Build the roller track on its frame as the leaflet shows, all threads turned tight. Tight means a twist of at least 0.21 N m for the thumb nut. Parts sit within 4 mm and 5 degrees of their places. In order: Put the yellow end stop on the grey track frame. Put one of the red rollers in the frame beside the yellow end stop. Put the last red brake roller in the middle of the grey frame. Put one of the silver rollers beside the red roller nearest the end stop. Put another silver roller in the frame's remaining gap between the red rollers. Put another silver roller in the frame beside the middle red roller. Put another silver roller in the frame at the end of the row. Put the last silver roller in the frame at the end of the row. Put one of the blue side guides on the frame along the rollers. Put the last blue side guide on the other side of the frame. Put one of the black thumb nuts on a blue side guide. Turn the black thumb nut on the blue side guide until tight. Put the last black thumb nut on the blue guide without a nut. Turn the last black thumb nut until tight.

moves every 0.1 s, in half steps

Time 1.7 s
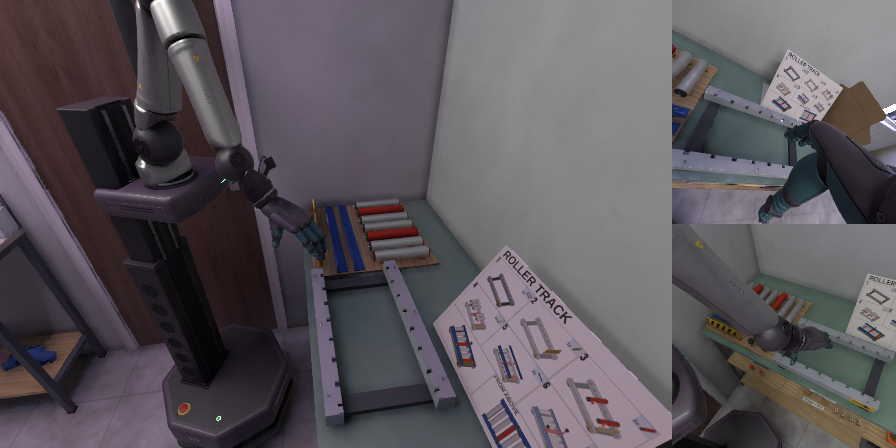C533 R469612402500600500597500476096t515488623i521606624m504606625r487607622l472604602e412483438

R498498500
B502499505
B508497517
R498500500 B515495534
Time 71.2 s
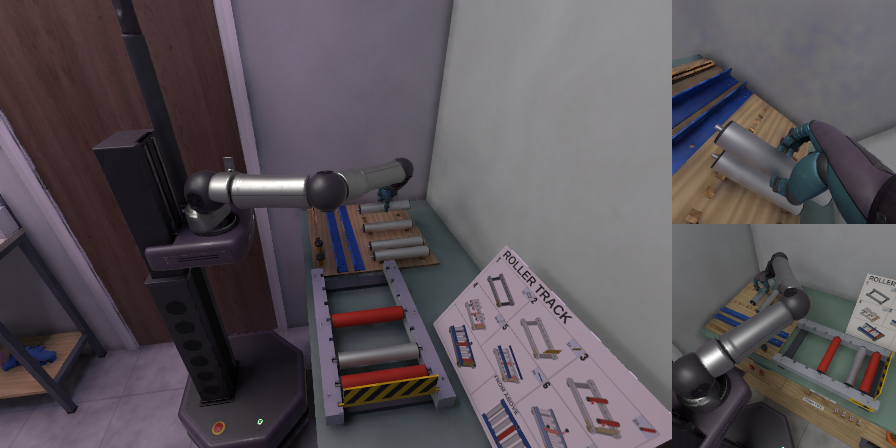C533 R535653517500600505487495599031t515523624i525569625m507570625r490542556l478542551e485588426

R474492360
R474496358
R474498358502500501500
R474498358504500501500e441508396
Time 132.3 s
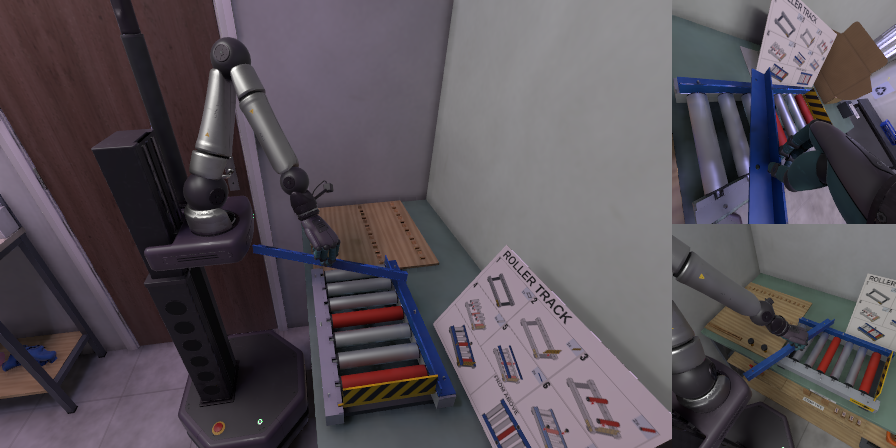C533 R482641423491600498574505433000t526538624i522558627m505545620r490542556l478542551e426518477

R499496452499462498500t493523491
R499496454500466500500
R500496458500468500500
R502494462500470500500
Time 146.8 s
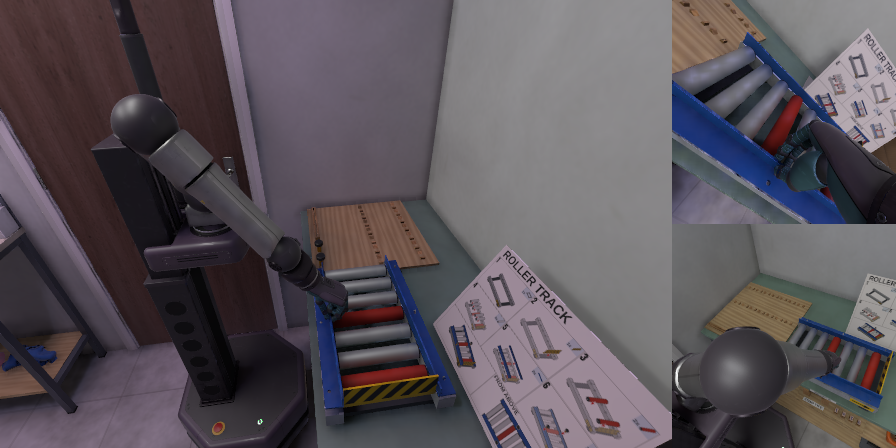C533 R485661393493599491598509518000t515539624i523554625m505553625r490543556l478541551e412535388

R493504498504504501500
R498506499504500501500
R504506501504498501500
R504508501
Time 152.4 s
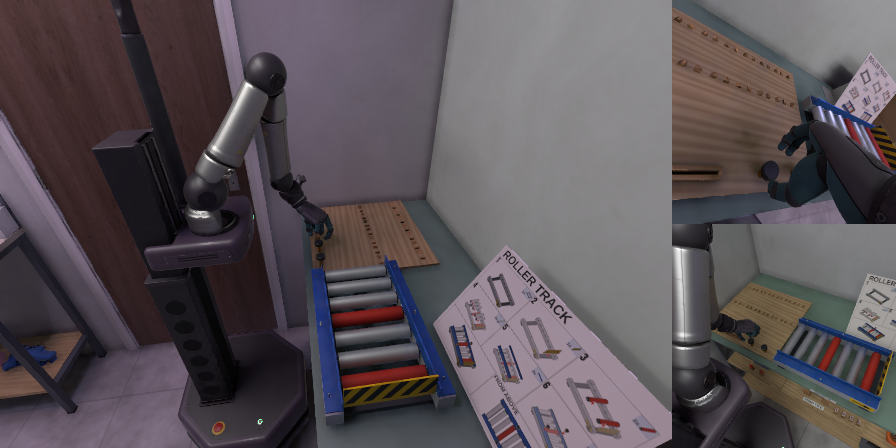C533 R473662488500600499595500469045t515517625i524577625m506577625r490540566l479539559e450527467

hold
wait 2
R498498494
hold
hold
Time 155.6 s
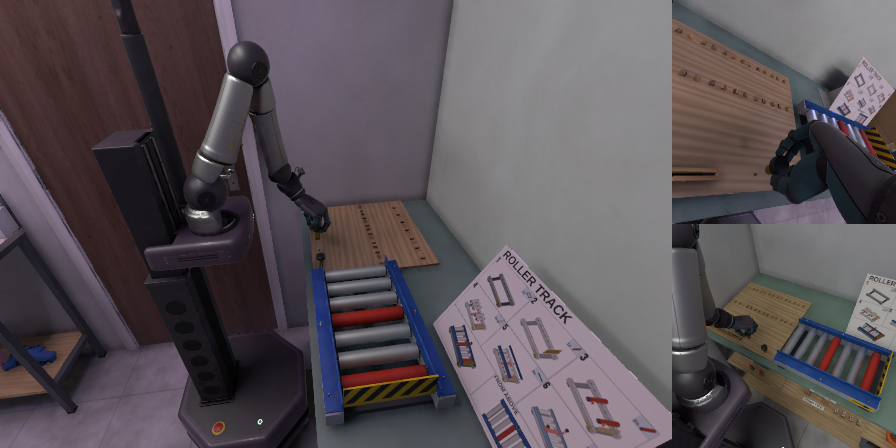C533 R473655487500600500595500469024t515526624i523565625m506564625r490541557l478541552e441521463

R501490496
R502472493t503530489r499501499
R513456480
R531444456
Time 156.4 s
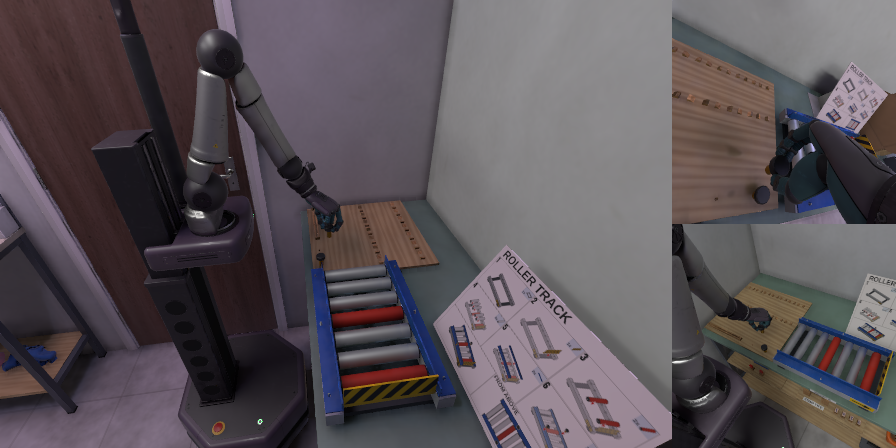C533 R485645471500600500595500469024t515526624i523565625m506564625r490542556l478542551e429514452

R585498390
R584500388
R584500388
R584498388
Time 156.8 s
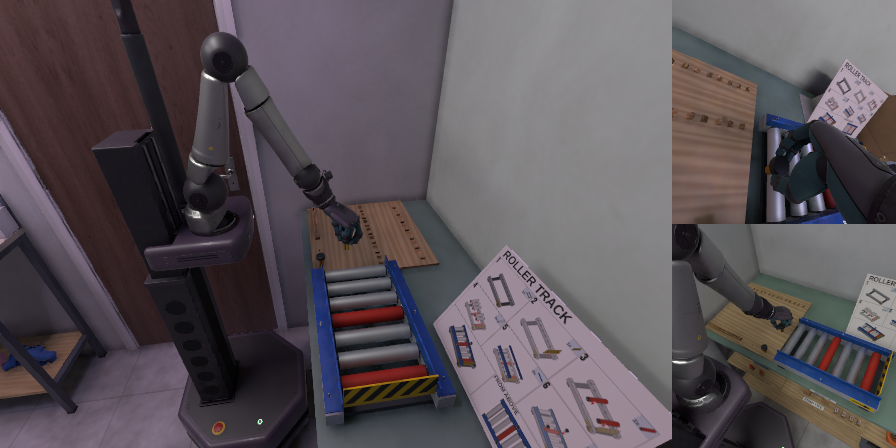C533 R500645453499600500595501469024t515526624i523565625m506564625r490542556l478542551e432515447

R584498388
R584498388501500498500
R584500388e545524460
R584500388e547526470
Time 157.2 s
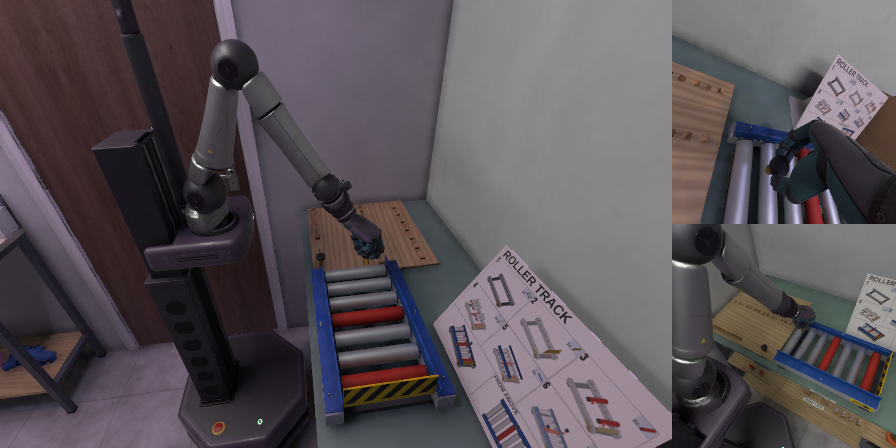C533 R512645437500600501595500469024t515526624i523565625m506564625r490542556l478542551e439519441

R585498390500500500500e554530491
R585498390e561534516
R586496392e569542530
R586496392e575550528
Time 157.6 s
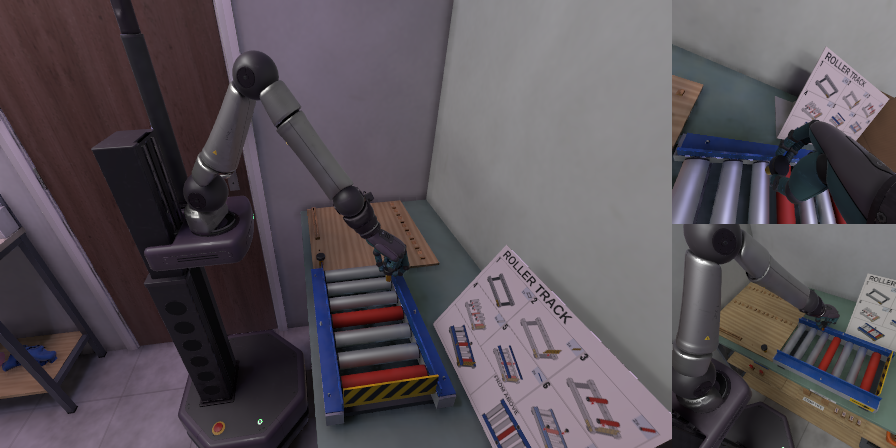C533 R527645419499600501595501469024t515526624i523565625m506564625r490542556l478542551e449524442

R584504395e576556509
R579514398e573562487
R562528418e562558470
R538540445e543548461
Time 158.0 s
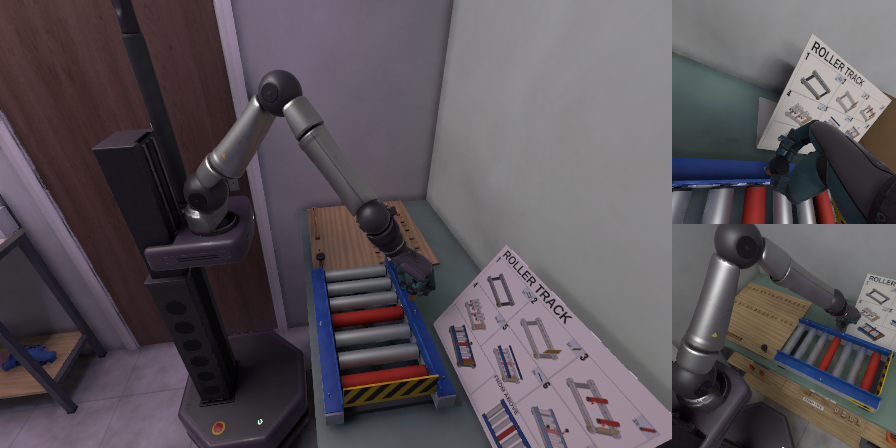C533 R541648401499600501595501469024t515526624i523565625m506564625r490542556l478542551e461534442

R518538474e525530464
Re512516476
R499510498
hold
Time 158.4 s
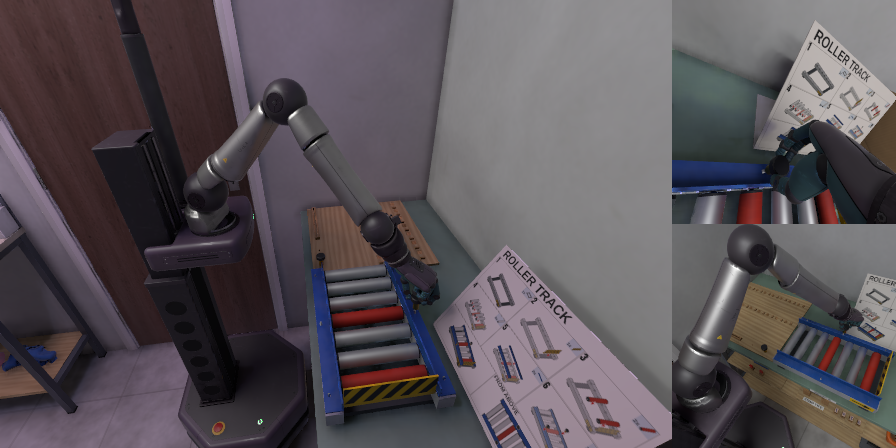C533 R543653399500600501595501469024t515526624i523565625m506564625r490542556l478542551e464537438

hold
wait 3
R499498502
R497498503
hold
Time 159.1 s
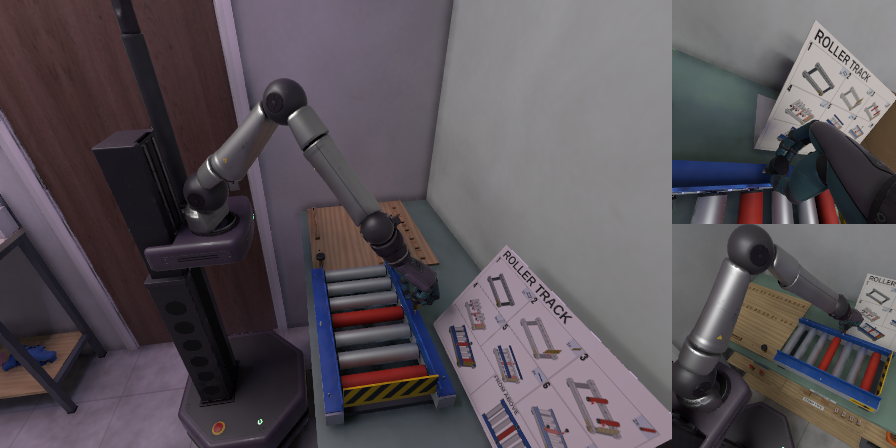C533 R543653400500600501595501469024t515526624i523565625m506564625r490542556l478542551e464537437

hold
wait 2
R500506500
R501514502
R501520502
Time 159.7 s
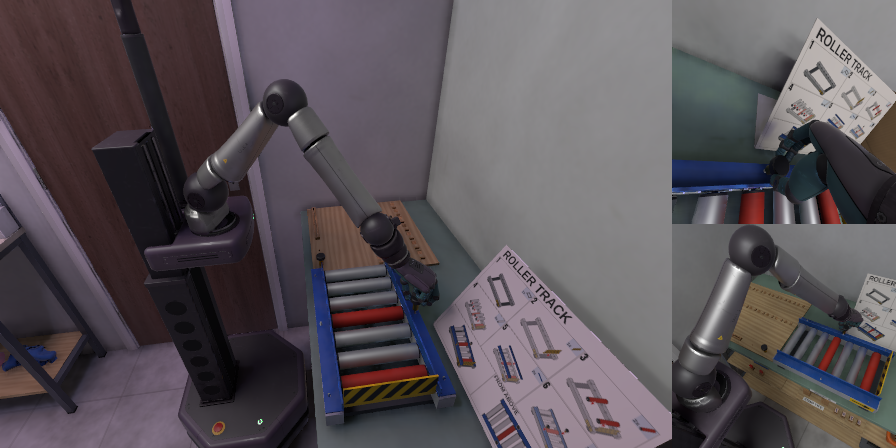C533 R543654400500600501595501469024t515526624i523565625m506564625r490542556l478542551e464538437

R498518501
R498516501
R498512501
R498508501
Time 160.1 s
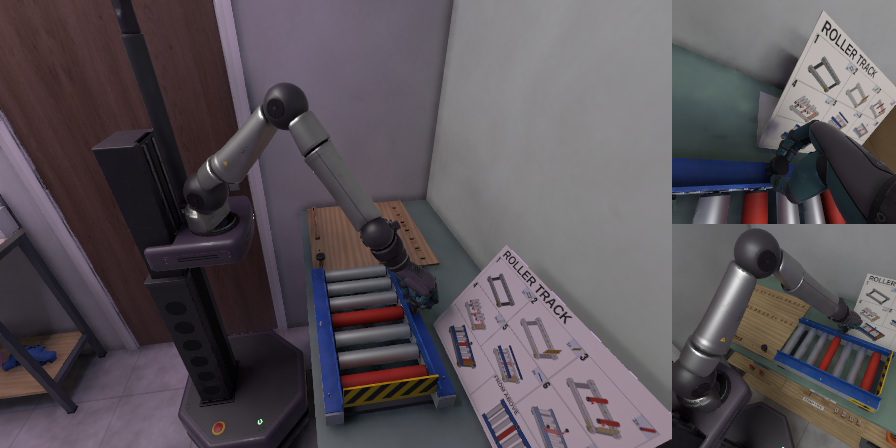C533 R543657400500600501595501469024t515525624i523564625m506564625r490542556l478542551e465539434

hold
hold
hold
R496502501500524500500t502529490m500487495
R496502501500548500500t502528491i498485495
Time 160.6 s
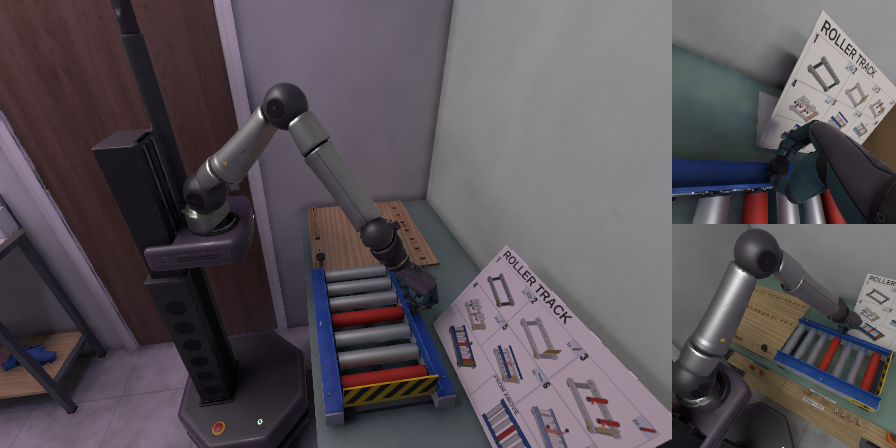C533 R543657400500600501594501466024t514526624i524564625m506564625r490542556l478542551e465539435

R496500501498568501500t502526491i498486495m500488495
R496498501498576501500t503525492i498487496
R496496501498580499500t503524493
R498494501498582499500t504525492
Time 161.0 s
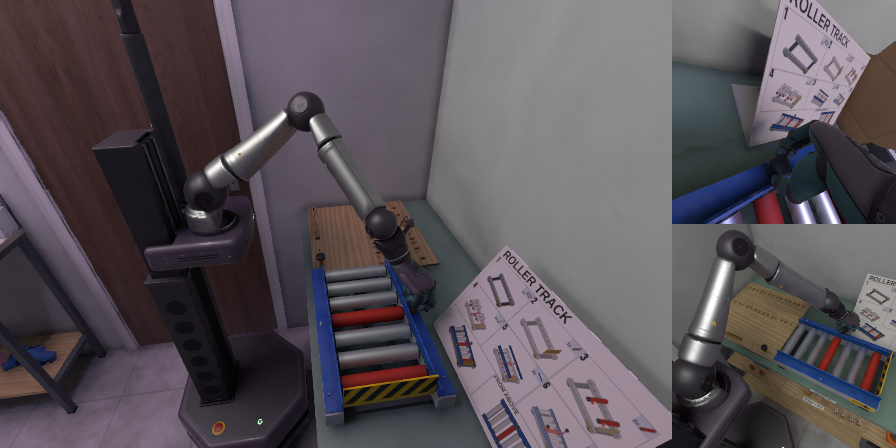C533 R542657400500600502574501432024t514526624i524565625m507565625r490542556l478542551e473552468

R499494502498590499500i498486495
R499494502498596499500
R499494504496606499500e514672569
R499496504496614501500
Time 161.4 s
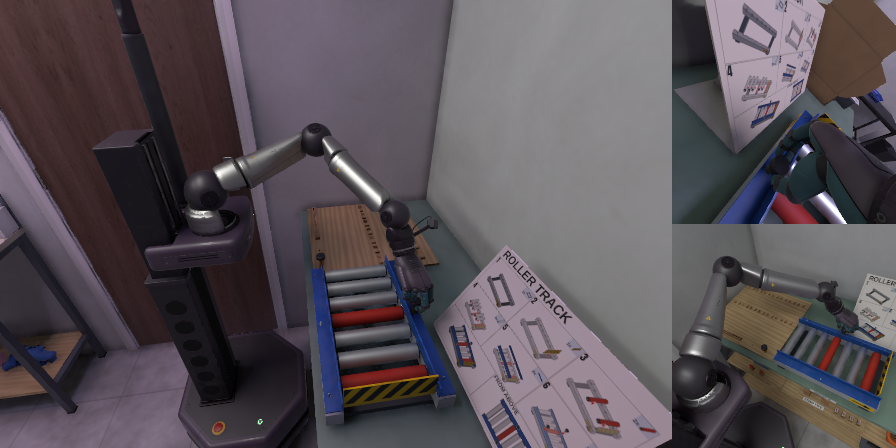C533 R542657400500600502530501405024t513526624i525564625m507565625r490542556l478542551e476579489

R501496504498622501500
R499496502498626501500e541584432
R499496502498596501500t504515497i498492498m499491497
R499496502498518501500t501502500i500499500m500498500
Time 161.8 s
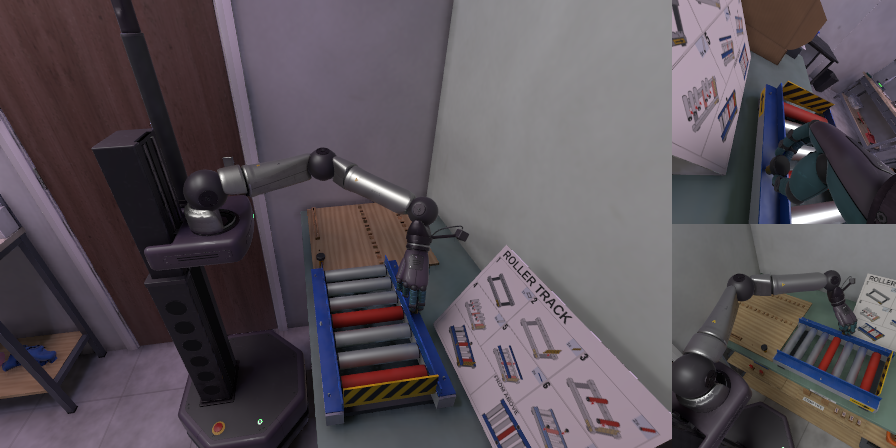C533 R542657400501600500465500406024t512526624i525564625m506565625r490542556l478542551e481595483

R501496502500442500500t501498500i500502500m500502500
R499494502500394500500t501497500i500504500m500504500
R499494502500378500500t501494499i500506499m500506499r500499501l500499501e466410547
R498494499498382499500t501496500i499506500m500505499r501497503l500499504
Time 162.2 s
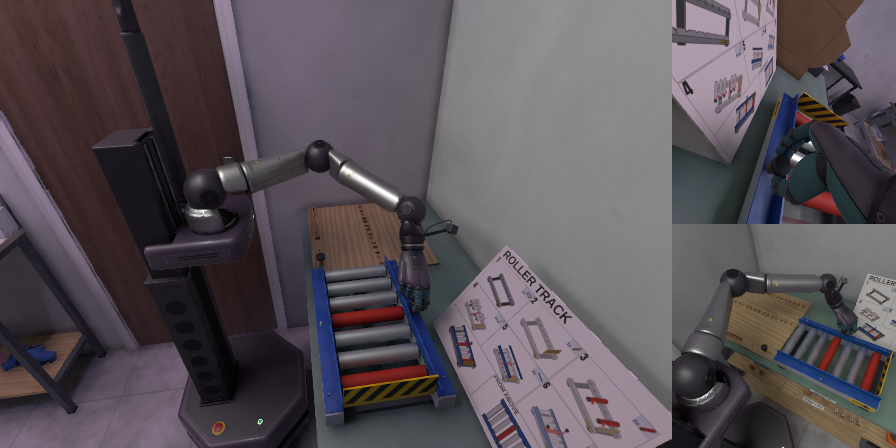C533 R543656400500600501497501400031t513523624i525568625m506570626r490542556l478542551e477588489

R495496497498390499500t501498500i499504500r500499506l500499503
R494496495498400499500t501501500i499501500m500501500r500499505l501498503
R495498497498408499500t501501500l501498503
R498498499498416499500m500499500r500500502l501499503e476340338
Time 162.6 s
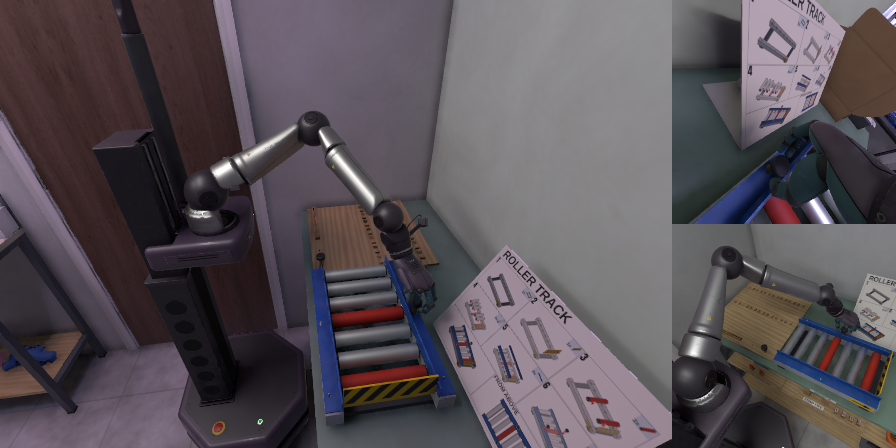C533 R542657400500600502561502421037t514521624i524573625m506573625r490540562l478539556e475562479

R498498499498420499500r500500502
R498494499498420499500r500500502l501500502
R500492500498418499500r500500502l500500502e447418288
R502488501499414498500e452454320
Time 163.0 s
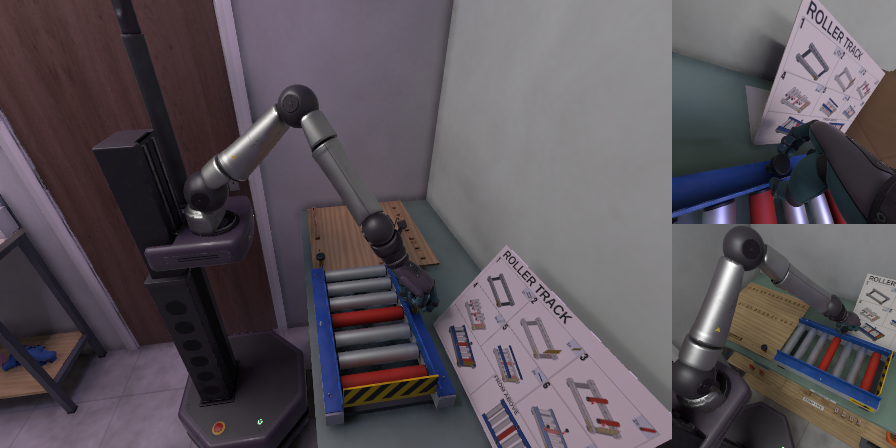C533 R542657400499600501587501451037t515521624i524573625m506573625r490540565l479539559e468541446

R502490501499402498500e465488358
R503494503501386498500
R502496501501372498500
R498500501502364499500
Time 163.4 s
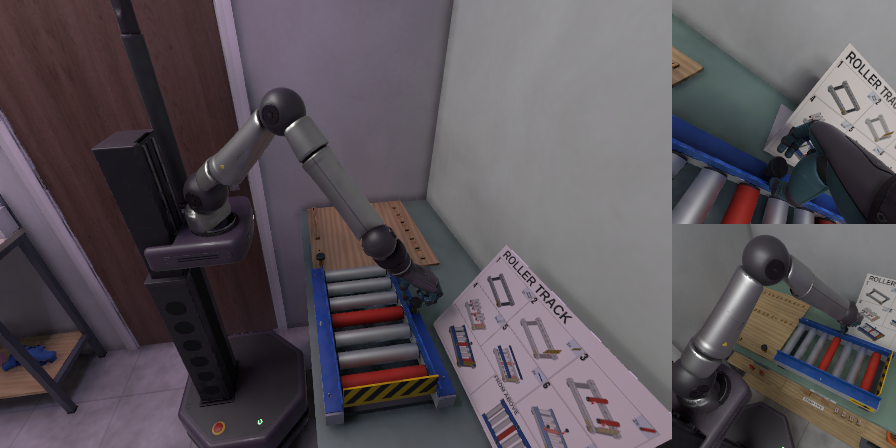C533 R543656400500600499599500514037t515521624i524573625m506572625r490540566l478539559e464541425

R496502501502362499500
R494506502502360501500t500499500m500499500e541592440
R492506500502360501500i500490500m500490500
R490508501501360504500t501512498i500495499m500495499r500500499l501501499
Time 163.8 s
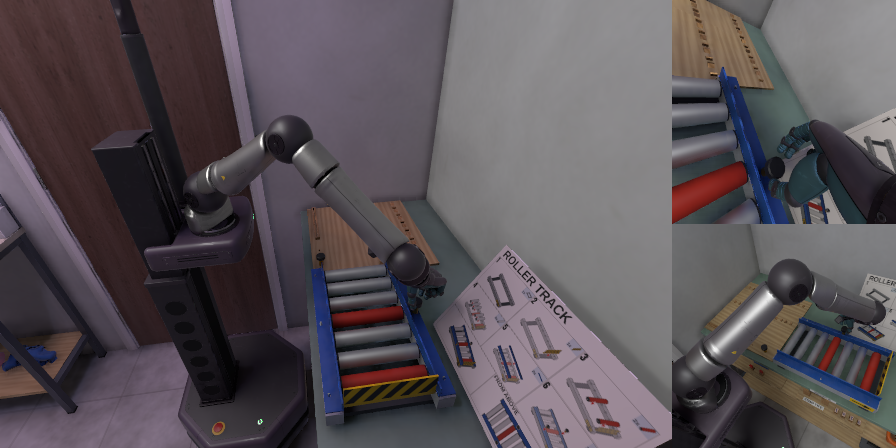C533 R544655400501600500568499574038t515519624i524572625m506572625r490540566l478539560e469554414

R490506501501390504500t502529493i499489497m499489496r500500497l501501498
R490504501t504542484i498484494m499484492l501500497
R493502504501498504500t504539483i497479493m499485493r500500497l500500497
R493502504501558502500t505538482i497477492m500485493r500500497e484452515
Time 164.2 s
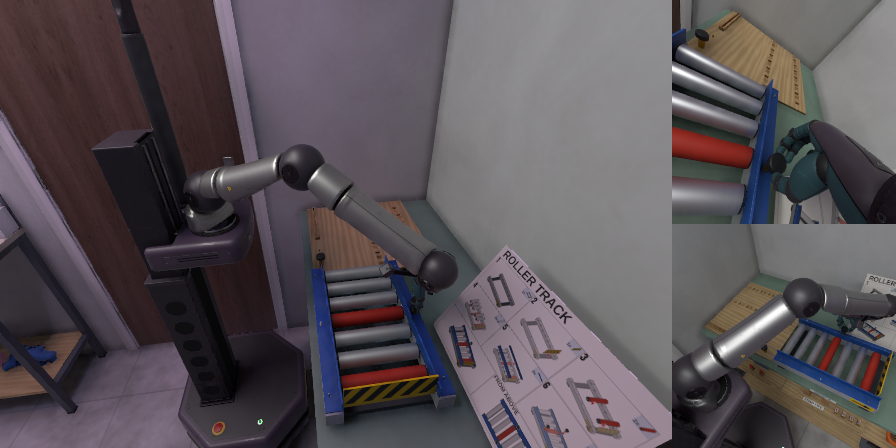C533 R543656400501600500520499598022t514528623i524567625m505563623r490540563l479539556e473565411

R493502504501600502500t506538482i497476492m500484493r500500497l501501498
R495502504501626502500r500500497l501501498
R493502504501636502500t508537483i496479492m499485493r500501497l500501498
R493502504501640502500t509535485i496481493m499487494l500500498
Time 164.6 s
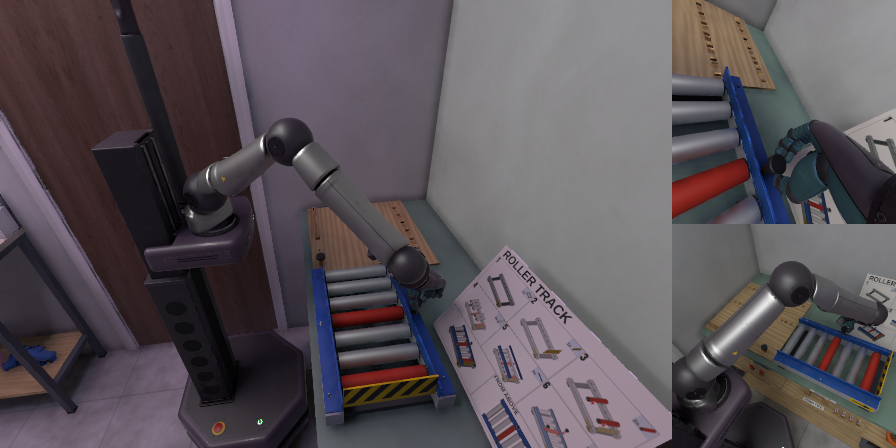C533 R543656399501600500573499568021t512528624i525565625m506563623r490540559l479540554e467551415

R493502504501640502500t509532487i496483494m499489495r500501498l500500498e474428570
R495502506501640502500t509530489i496485495m499490496l500501498e487444585
R495502506501628502500t509528490m499491497r500501499
R495504506501612502500t509527490i497486495m500493497r500501499
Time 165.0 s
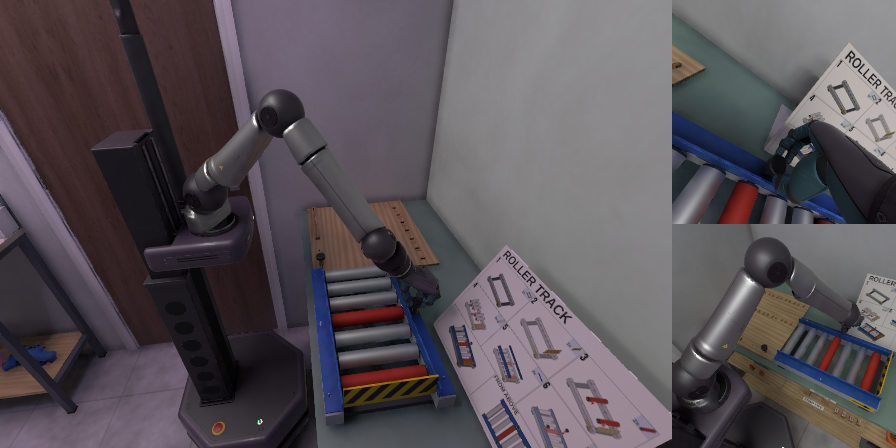C533 R543656399500600500600500498022t512527624i524566625m505562623r490541557l478541551e464540427

R495504506500596500500t509527491i498487496
R496506507500588500500r499501499
R498506507500582500500t509527490i498485495m500492497
R500504508498580501500
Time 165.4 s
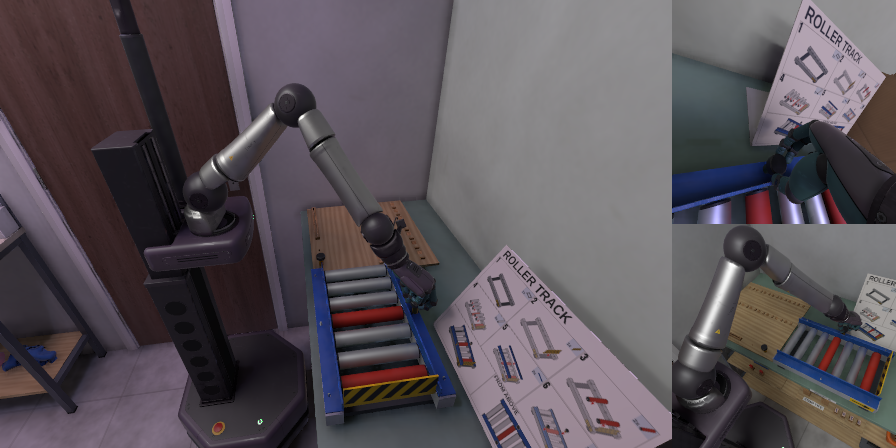C533 R542656399500600501586501448022t514527624i524566625m506562623r490542556l478542551e470544452

R502502508498580499500t508529490i497484495m500491497r500501500
R504500507498584499500t508531488i497483494m500490496
R504500507498590499500
R506500507498598499500e512684607
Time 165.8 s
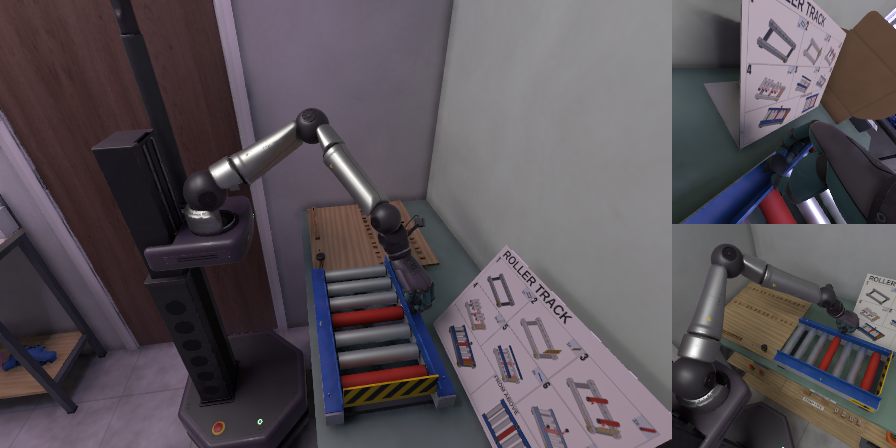C533 R541656399500600502553501415022t514527624i524566625m506562623r490543556l478542551e475567483

R506500507498608501500t509531488e515674558
R506500507498620501500m500491496
R508502506496630501500
R507502504496630501500t509526491i497486496m500492497
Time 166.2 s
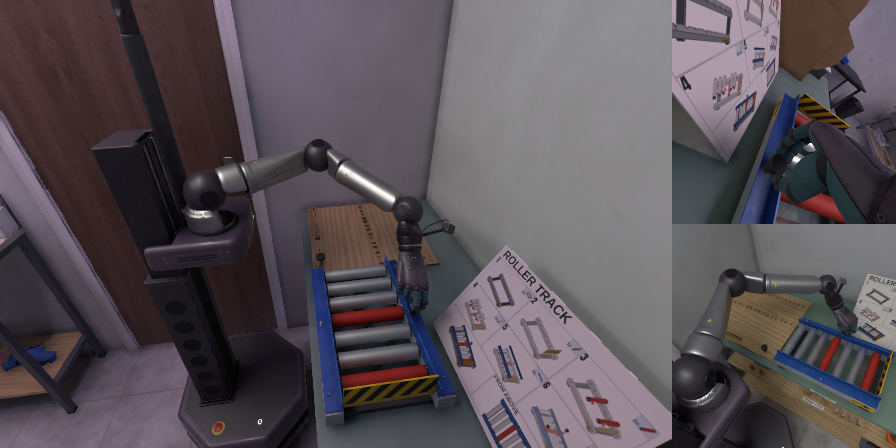C533 R541656400500600502491502400022t513527624i524566625m505563623r490543556l478542551e478591488

R507502502496568499500t504511498i499494499m500496499
R506502500498484499500t501499500i501500500m501500500e494506514
R504500501498416499500t501497500i501502500m500502500
R504498501499382498500t502496500i500504500m500504500
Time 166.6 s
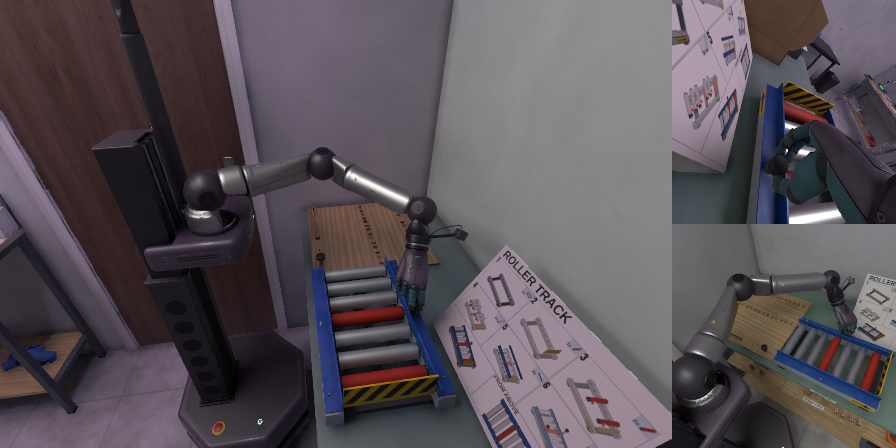C533 R542657400500600501480501402027t512525624i524568625m505565624r490543556l478542551e479594486

R502494501498380499500t502494500i499507500m501506500r500498503l500499501
R498494499496388499500t502496500i500504500m501506500r500497504l501498505
R495496497496398499500i500501500m501506501r500498506l500499504e483352455
R493498498498406499500t501500500m501502501r500500504l500499502
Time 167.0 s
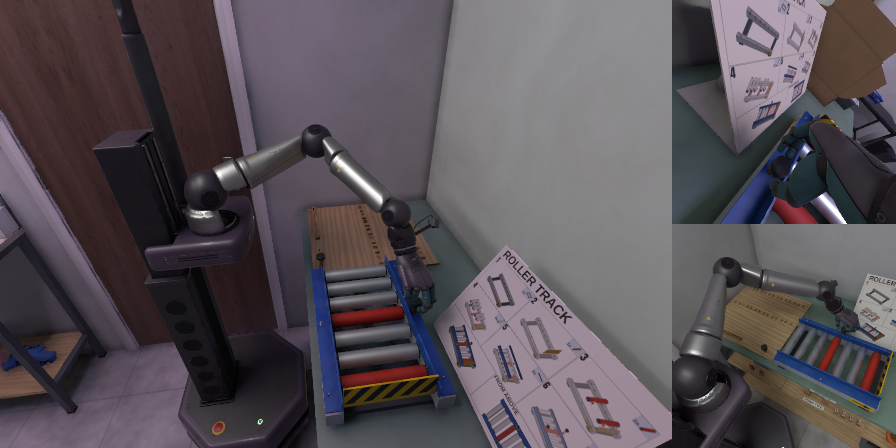C533 R543657400500600501544501410038t514520624i524573625m506573624r490540561l478540555e476574487

R495498497498414499500t501501501r500500502l500500502e483338368
R496498499498418499500r500500502
R498496499498420499500r500500502e462368303
R498494501498420499500r500500502l500500502
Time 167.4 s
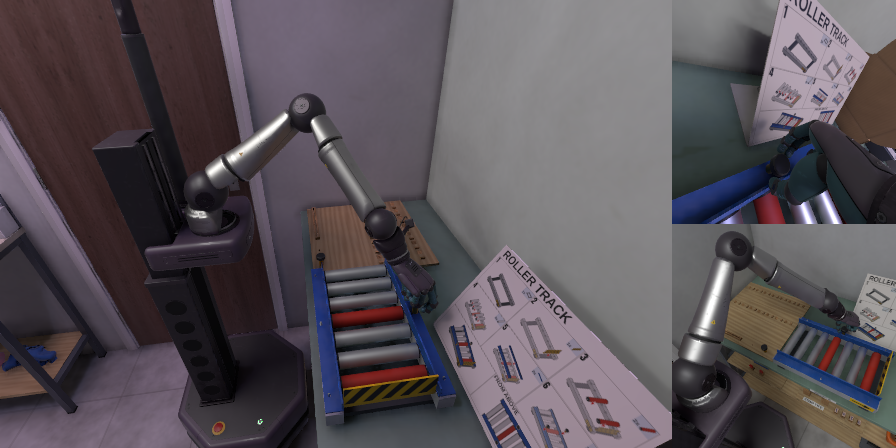C533 R542657400500600501580501440037t515521625i524572625m507573625r490540564l478540557e472548462

R501492502499418498500r500500502
R502490501499414498500
R502492501499400498500l501500501
R503496503501382498500e497522403
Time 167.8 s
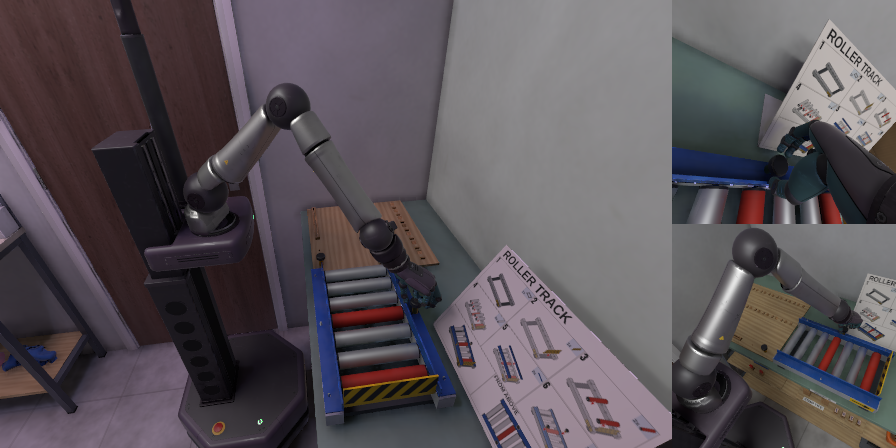C533 R543656400500600500599500484037t515521625i524572625m507573625r490540566l478540559e465540434

R501500502502370499500
R499502502502362499500
R494504502501360502500
R494506502501360502500i500496500m500496500
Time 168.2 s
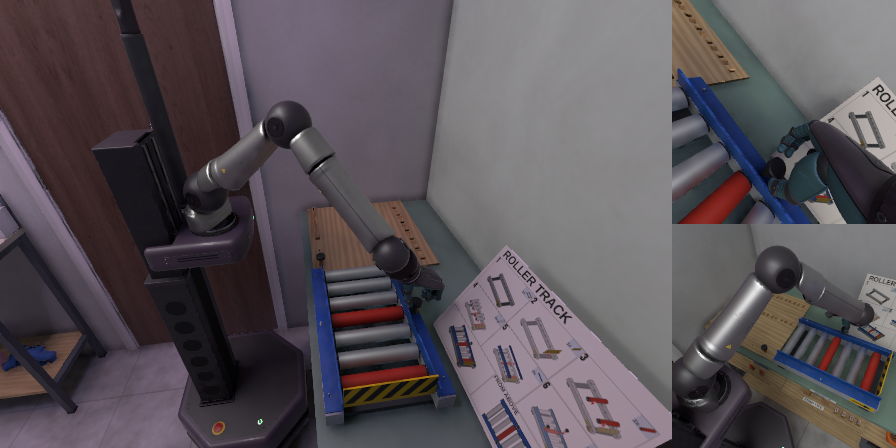C533 R544655400501600500583499556038t516520625i524572625m507573625r490540566l479540559e468548421

R492508502501360502500t500505499i500497500e546610451
R490508501501364504500t501518496i499494499m499494498r500500499l500500499e550622465
R490506501501400504500t502532490i498488497m499488496r500500497l500500497
R490504503501442504500t504541481i498482494m499483492
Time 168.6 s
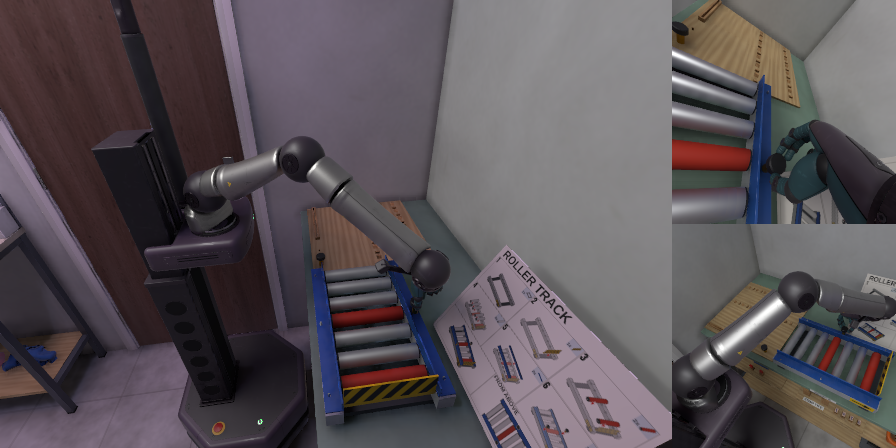C533 R544656399501600500524500597024t516528623i523569625m506565623r490540565l479540558e474564414

Rt504537483i498481494m499487495r500500497l501501498
Rt504537484i497478493m500486495r500500497l501501498
Rm500486494l501501498
Rt506538481i497477492m500485493r500500497l500500498
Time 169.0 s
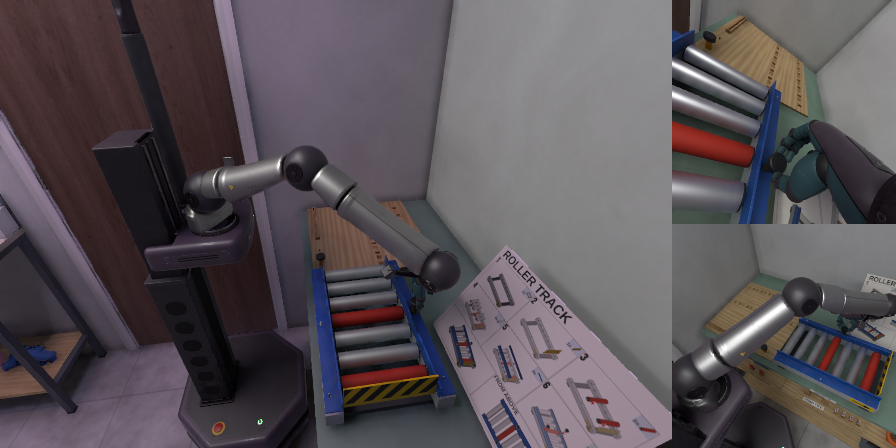C533 R543656399501600500514499599022t514529623i523568625m506564623r490540561l479541555e475567413

R493504506499518502500t507536483i498478493m500486494l500500498
R495504506501560502500t507535484i498479493r500501497l500500498
R495502506501600502500
R493502506501626502500t507533486i496481494m499488495r500501498l500501498e464400540
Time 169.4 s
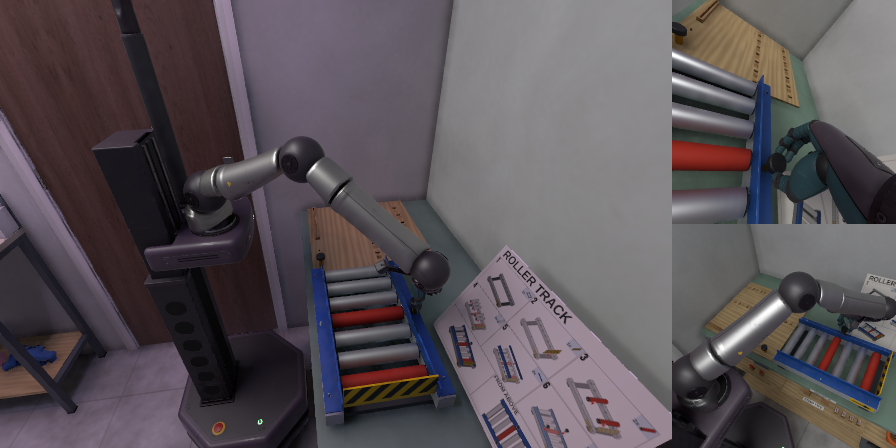C533 R543656399501600500531499595022t514529624i525568625m506564623r490541558l479541552e473560414

R493502506501636502500t507532487i496482494m499489495e464404554
R494502508501640502500t507531488i496483495m500490496r500501499e467414566
R496502507501640502500t507530488i497484495m500492497e472426570
R496502507501640502500t507530488m500493497r499501499
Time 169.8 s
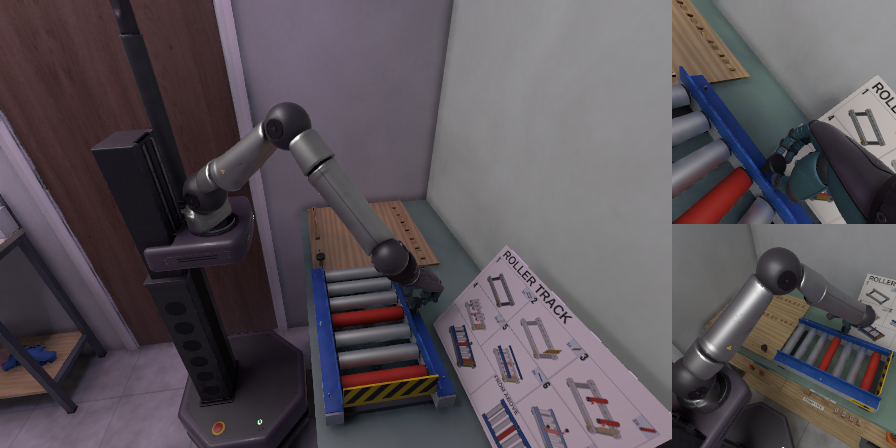C533 R543656399501600500592499539022t514528624i524567625m506562623r490542556l478542551e467545423

R496502507501632502500t507530488i498486495m500494497r499501499
R496504507500614500500t508529489
R498504507500596500500
R498504507500586500500t509530488i497485495m500493497
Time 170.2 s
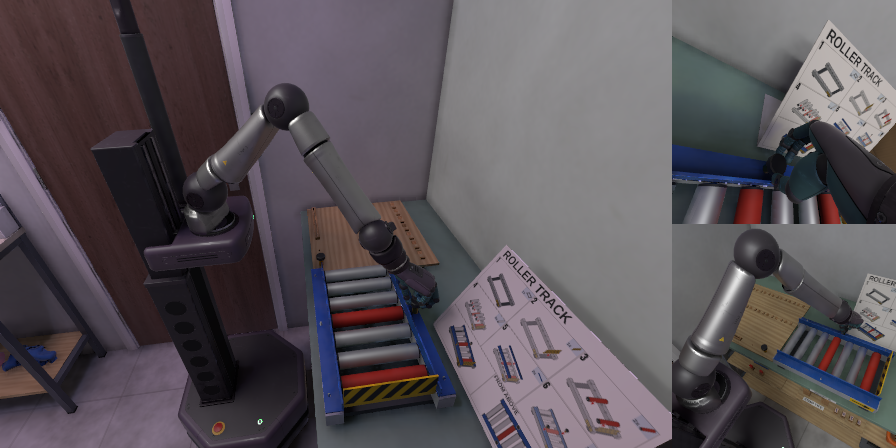C533 R542656399500600500596500473022t514528624i524567625m506563623r490543556l478542551e466540437

R500504508500580500500t509532487i497484495m500492497
R502504508500578500500
R504502507498578499500e540642718
R504502507498580499500t508533486i498483494m500491496e528672700
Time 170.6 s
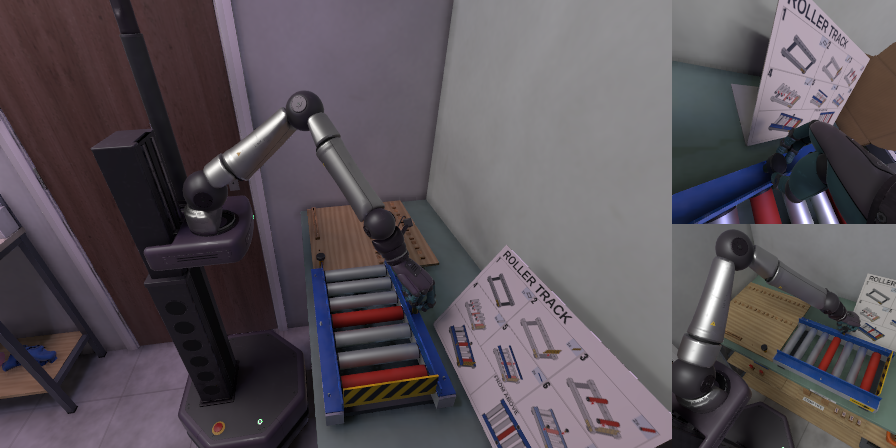C533 R542656399500600502578501438022t515528624i524567625m505563623r490543556l478542551e473552468

R506500507498586499500e517690668
R506500507498590499500e511686619
R508500506498600501500
R508500506498612501500
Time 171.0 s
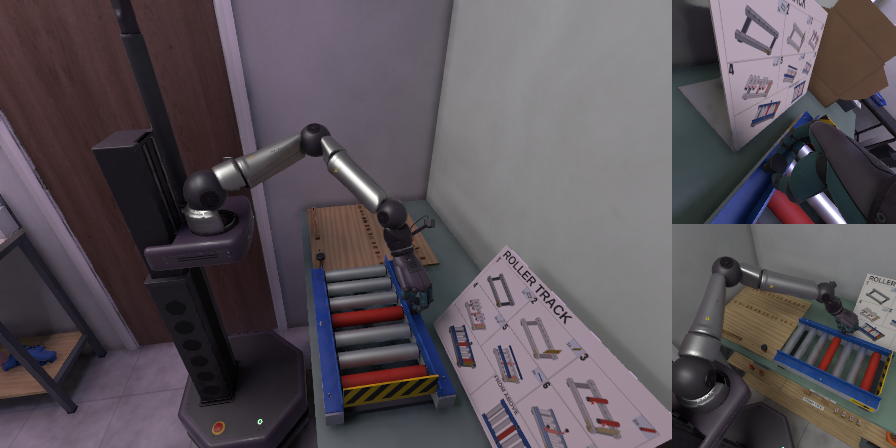C533 R541656400500600502534502406022t513528624i524567625m505563623r490543556l478542551e476580489

R507502504496624501500t511534485i497483494
R507502504496632501500e539592435
R507502502496604499500t508521493i498489497m500494498
R506502498496526499500t501503500i500498500m500498500
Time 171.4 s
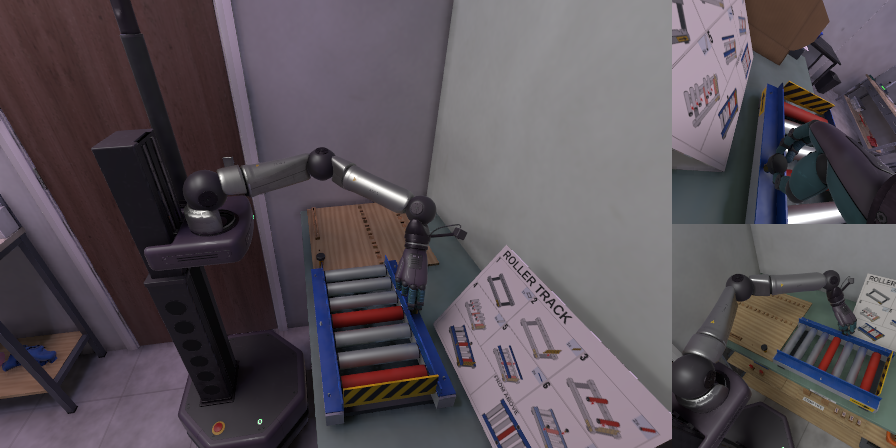C533 R542656401500600501467501406022t512529623i524568625m505564623r490543556l478542551e481595483

R506500498498446499500t500498500i500501500m500501500
R504498499498396499500t501496500i500503500m500503500e466450564
R502496499498378499500t502493500i500506500m501505500r500499501l500499501
R498494501496384499500t503494500m501506500r501497503e473396522
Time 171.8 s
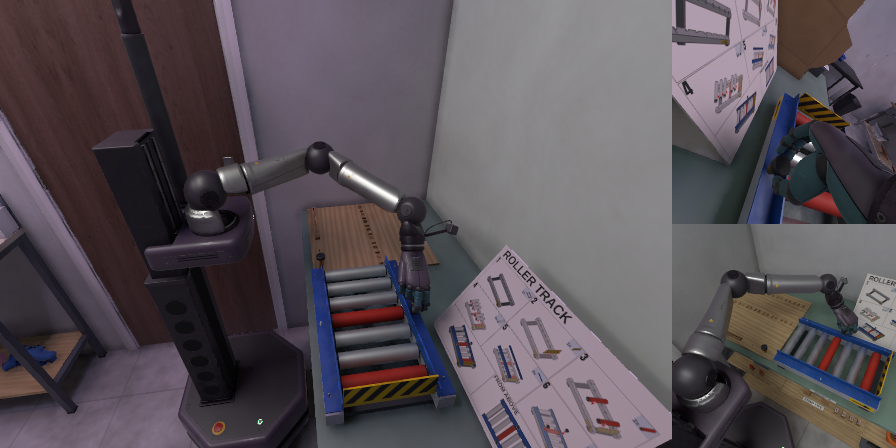C533 R543657400500600502506502400032t512523624i524571625m505569624r490542556l478541551e477589489

R494494500496392499500t503497500i500501500m502507501r500498506l500499504
R493498498496402499500m501502501l501498505
R493500496498410499500r500500503l501499505e485322375
R495500497498416501500t500501501r500500502l500500503e476322330
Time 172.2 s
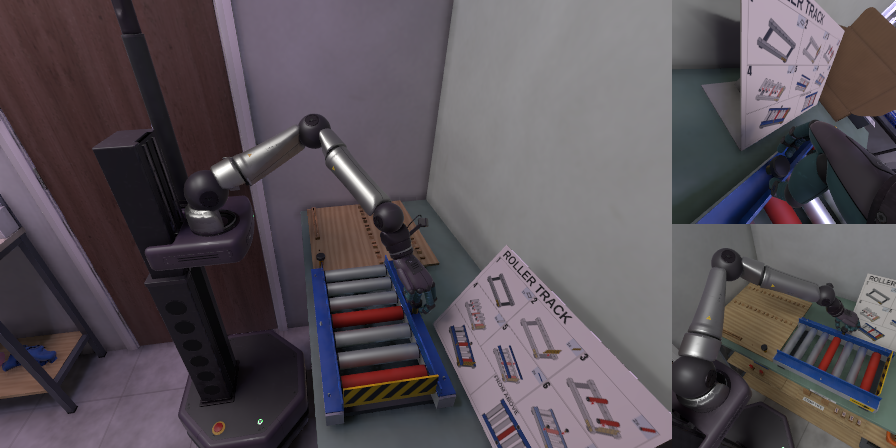C533 R542657400500600502560501420038t515520624i524572625m506573625r490540562l479539556e475564481

R498498499498420501500r500500502l500500503
R501494502498420499500m500500501r500500502
R503492503498420499500r500500502
R503488503499420498500r500500502
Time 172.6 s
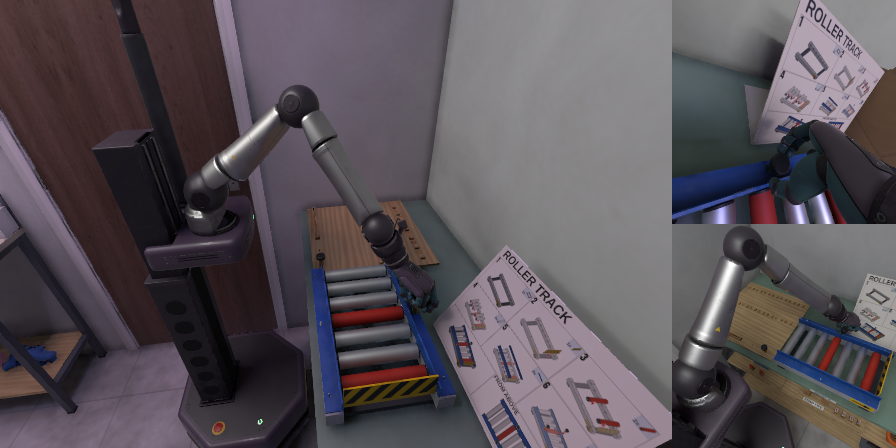C533 R542657400499600501589501454036t515521625i524572625m506573625r490540564l478539559e468542446

R503490503499412498500
R503494503501394498500e472510373
R503498503501378498500
R501500502502366499500
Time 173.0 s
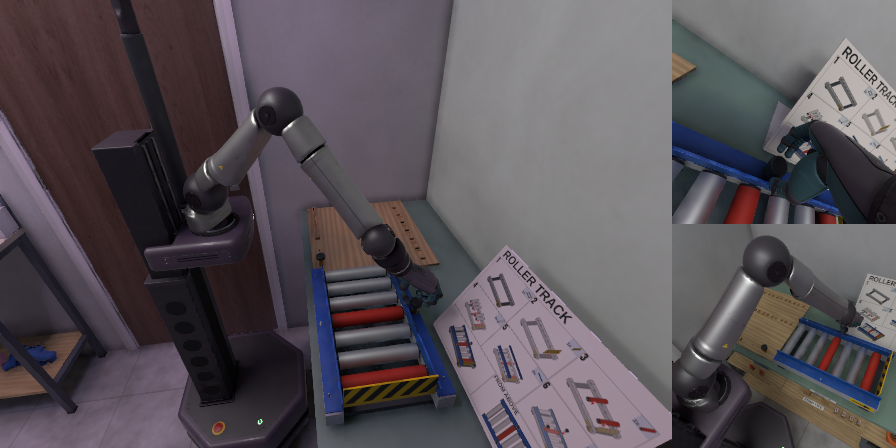C533 R543656400500600499600500508036t515521625i524572625m506573626r490540566l478539559e463540423

R497504503502362499500
R494506502502360501500e537586440
R492508502502360501500t500502500i500492501m500494500
R490508503501360504500i500490501
